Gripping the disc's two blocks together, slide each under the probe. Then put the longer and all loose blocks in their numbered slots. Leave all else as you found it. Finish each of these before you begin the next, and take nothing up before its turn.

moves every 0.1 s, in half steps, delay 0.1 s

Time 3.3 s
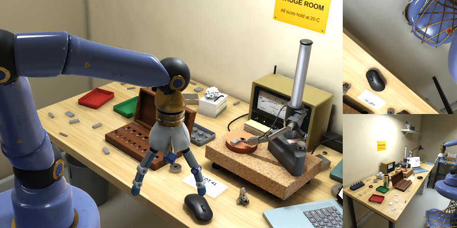C529 R501666476499600501412499548142t500418647i571541647m429541647e425586455

hold
R500494500
R500482500e500484500
R500468500e500466500
R500456500e500456500
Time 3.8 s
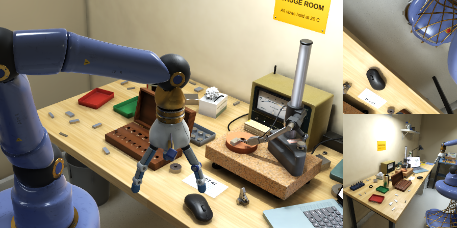C529 R501663476499600501412499548142t500418647i571541647m429541647e425585455

R500448500e499458498
R500450500e499458498
R500456500e500458500
R500460500e501458502
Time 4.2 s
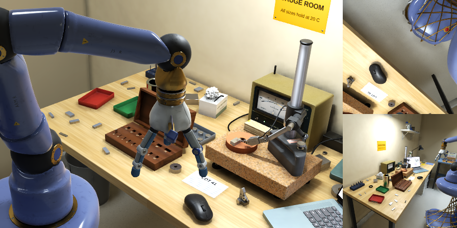C529 R501653476500600501412499548142t500418647i571541647m429541647e425575454

R500460500e501458502
R500460500e500458500
R500466500e501456502
R500482500e502468503
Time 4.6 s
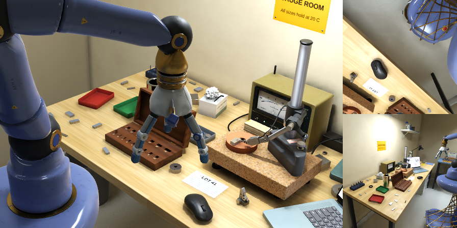C529 R501644476500600501412499548142t500418647i571541647m429541647e425566455

Re501488502
hold
hold
hold
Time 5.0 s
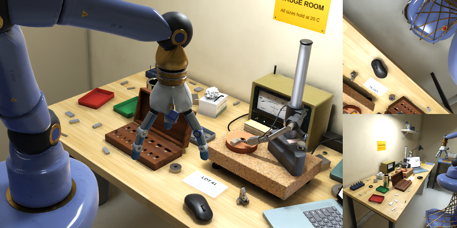C529 R501643476499600501412499548142t500418647i571541647m429541647e425562455

hold
B503503495
B511510481
B522518463
B531525449
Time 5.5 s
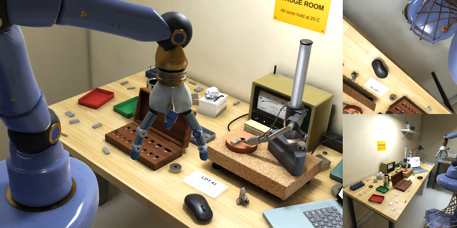C529 R501643476499600501413499550142t500418647i571541647m429541647e424562458

B536530440
B537531438
B535529442
B529524452
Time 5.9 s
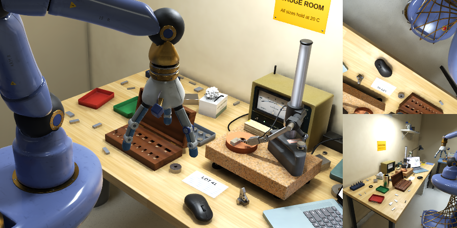C529 R497643482500600501423499564142t500418647i571541647m429541647e418562476

B519516468
B509507485
hold
hold
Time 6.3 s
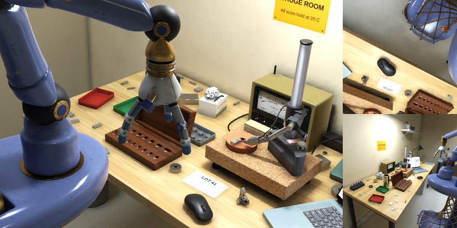C529 R496643486500600501430499571142t500418647i571541647m429541647e417562487

hold
hold
hold
hold
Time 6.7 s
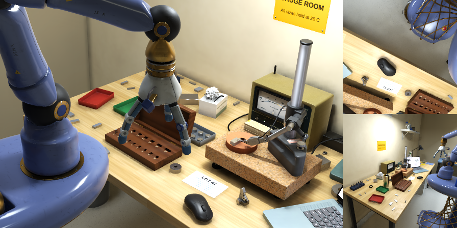C529 R496643485500600501430499571142t500418647i571541647m429541647e417562487

hold
R499496527498508501500
R496492555498516501500
R494488588498522504500
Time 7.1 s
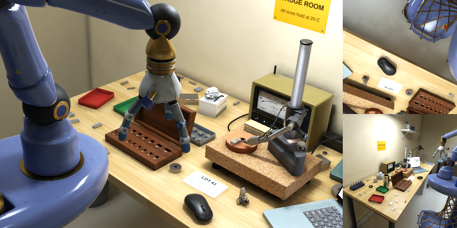C529 R496642489499600500433500574142t500418647i571541647m429541647e417562488

R491486609498528504500
R490484629498534504500
R486482639498538504500
R486482641498536504500
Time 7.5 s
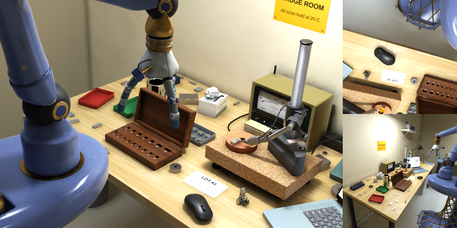C529 R493639513497600497451501587142t500418647i571541647m429541647e418560494

R482482639498532504500
R471480637498524504500
R456478632499516503500
R436478624499502503500
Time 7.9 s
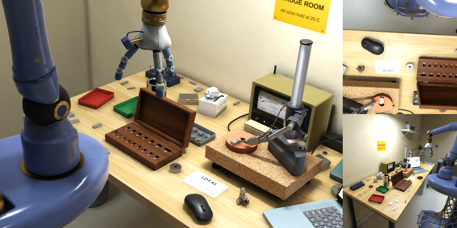C529 R488634542494600494471504595142t500418647i571541647m429541647e424558503

R419480614499490503500
R406480601501476502500
R394478590501464502500
R383478577503454501500
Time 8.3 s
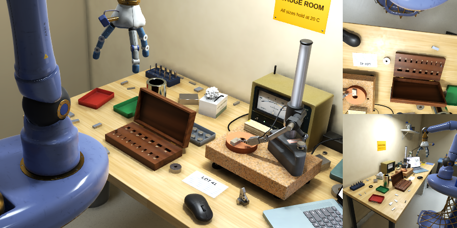C529 R470630565495599491460506592142t500418647i571541647m429541647e425557507

R377480567502446503500
R373480562502444503500
R375480561499444503500
R387484554499448503500
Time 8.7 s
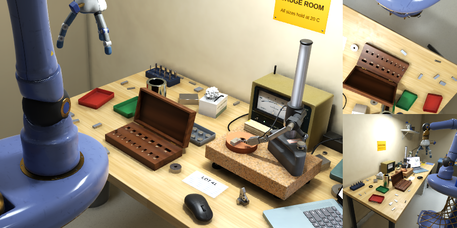C529 R444626580499599490429506570142t500418647i571541647m429541647e425557507

R401486546501454504500
R427488534501466504500
R451492523499478503500
R474496512501488502500
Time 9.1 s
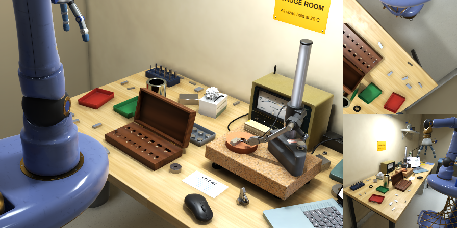C529 R425623588501599488411506546142t500418647i571541647m429541647e427557514

hold
hold
hold
hold
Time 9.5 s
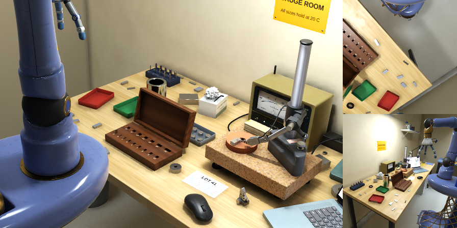C529 R423623589501599489410506543142t500418647i571541647m429541647e427557515

hold
R523500492500510500500
R550500481498522501500
R578500470498534501500
R600500463498542501500
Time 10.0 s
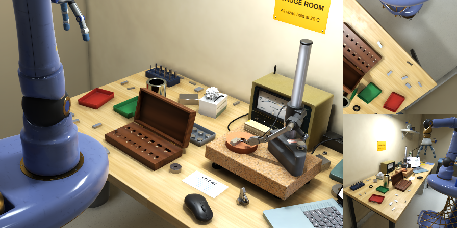C529 R429623587500599489414505550142t500418647i571541647m429541647e427557514

R615500457498548501500
R622500453496552501500
R624500451496552501500
R622500453494552499500
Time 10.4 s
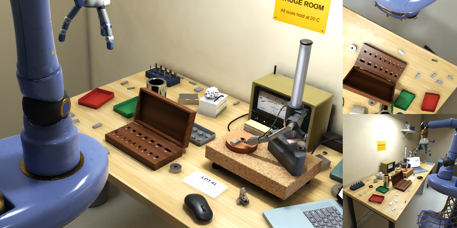C529 R452623578493599489436505577142t500418647i571541647m429541647e427557510

R611500458493546500500
R595500463493540500500
R572500474494530499500
R547500483496520498500
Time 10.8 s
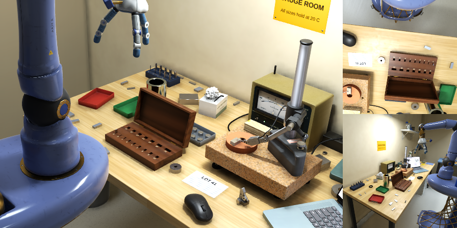C529 R475623569488598488466507594142t500418647i571541647m429541647e431557516

R523500492
R508500497499502498500
hold
hold
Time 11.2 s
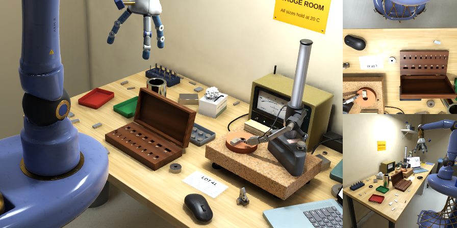C529 R482623567487598487475509596142t500418647i571541647m429541647e433557518

R508500476501510497500t500505500i495497500m505497500
R516500448501522497500t500511500i491495500m509495500
R526498420502532496500t500511500i490494500m510494500
R535498400501542494500t500509500i491495500m509495500
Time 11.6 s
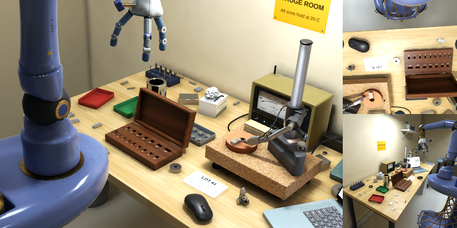C529 R483623562487599489483509598135t500424647i565538647m435538647e431557515

R541498384501548494500t500507500i497498500m503498500
R542498376499552496500t500505500i497498500m503498500
R543498373499554496500t500497500i495497500m505497500
R544498375499554496500t500510502i478487500m522487500
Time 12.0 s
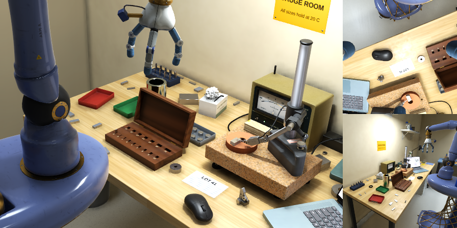C529 R491623538488599495517507598117t500435647i558533647m442533647e426557508

R539500388501548497500t500501500i499500500m501500500
R532500404499540498500t500509500i492496500m508496500
R525498429499530498500t500497498i510506499m490506499
R517498453499520498500t500497499i507504499m493504499
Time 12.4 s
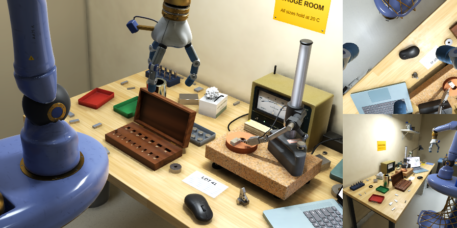C529 R500623515488599501551505586099t500439648i548528648m452528648e426557508

R509500475497510499500
hold
hold
hold
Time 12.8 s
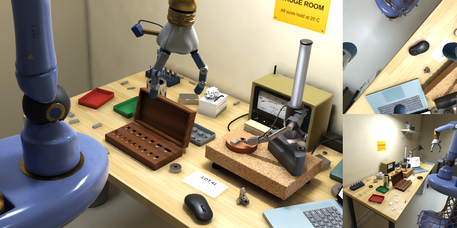C529 R502623508489599501559505581111t500436647i555532647m445532647e428557509

R512512518495514496500t500506500i498499500m502499500
R525526538489532495500t500511500i493496500m507496500
R540540557484548494500t500512500i490494500m510494500
R549552571481560489500i490494500m510494500
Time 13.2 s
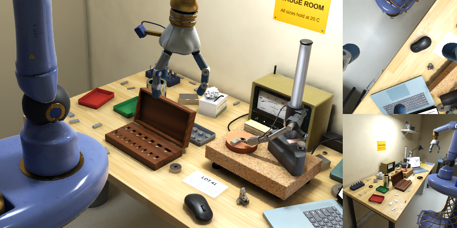C529 R505625512491600498567508573104t500442647i553531647m447531647e430557510

R556560581478568486500t500504500i490494500m510494500
R559562586479574483500t500503500i490494500m510494500
R560564587484576479500t500504500i490494500m510494500
R560564587487576477500t500507500i490494500m510494500
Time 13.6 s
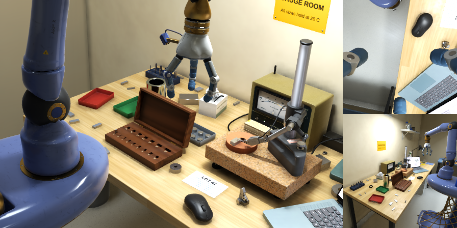C529 R516638528495599485595509531079t500450647i540523647m460523647e442558521

R559564586493574478500t500512500i489494500m511494500e559530578
R562564586498574479500t500512500i489494500m511494500
R562564586504574481500t500512500i489494500m511494500
R561564582509574482500t500513500i495497500m505497500
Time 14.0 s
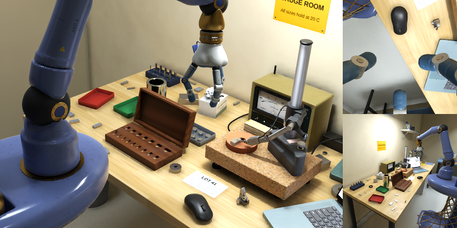C529 R529651546499598479597496475052t500462647i528516647m472516647e456564538

R561564582515574483500t500509500
R562564583517574486500t500509497i488493495m512493495
R560564580519574490500t500502500i498499500m502499500
R558564577519570492500t500507498i492495497m508495497
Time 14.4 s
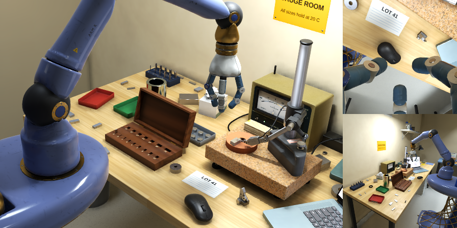C529 R543665565500599487567491427031t500475646i520511646m480512646e469576552

R551568562518558495500t500515494i485492492m514492492
R541570544514542496500t500499501i504502502m496502502
R529574526508524497500i509505504m491505504
R520576513504510499500
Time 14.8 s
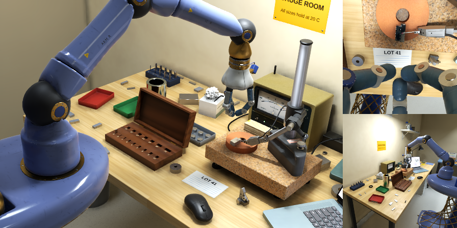C529 R553680578500600498530498405008t500485643i509505642m490506642e480590560

R514562503
R508544497
R504522499
hold
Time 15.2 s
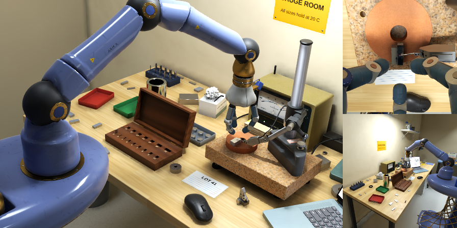C529 R557693580499600499525499403031t500477647i520511647m480512646e485598562

R500500500
hold
hold
R489514491
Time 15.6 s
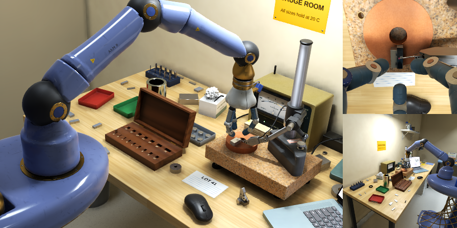C529 R557694580500600500525500403031t500477647i520512647m480512647e486598562

R477528484502500499500
R476530485
R482528488
R490526492500502500500
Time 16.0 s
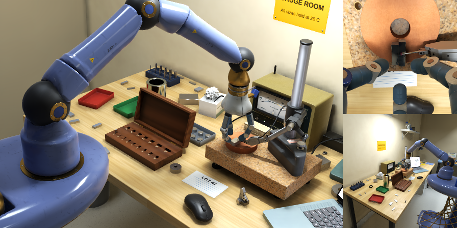C529 R553699577500600500526500403031t500477647i520512647m480512647e484597561

R495526496
R499522498
R499520498
R499518498
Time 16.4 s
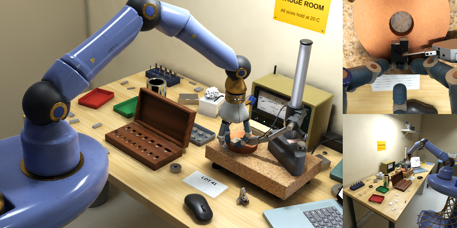C529 R552704576500600501525500403030t500477647i520512646m480512647e485598562

hold
hold
R501506502497500502500
R502496503495500503500t500501501i499499501m502499500
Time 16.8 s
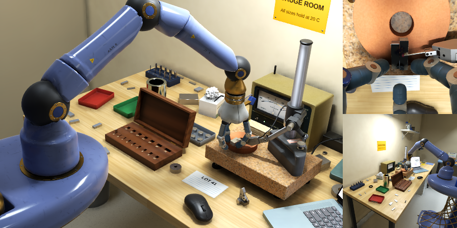C529 R552704576501600501525501403031t500477646i520512646m480512647e485598562

R502496503t500504501i494496501m504498500
R501496502t500505500i496498500
R503498501t500506500i495497500m504498500
Rt500506500i496497500m504497500
